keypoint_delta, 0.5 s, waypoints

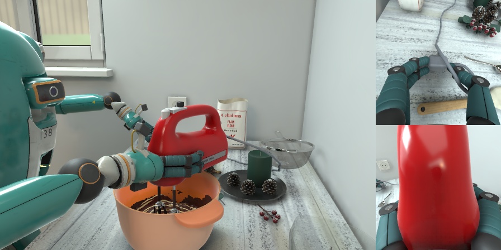R -13 234 603, 67 10 74, 74 -1 -67, 70, tips 0 -43 146, 12 43 147, -12 45 147. L -131 371 1117, 74 64 -22, -19 -11 -97, 33, tips 0 25 145, 12 -25 146, -12 -26 146. Base. Camera 1195, 0 27 96, 100 0 0

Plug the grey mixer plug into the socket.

R499499500512498490490498510t500543486i500466492m500465493 L498473500503501514498498486t500461479i500532486m500533486 B500500500
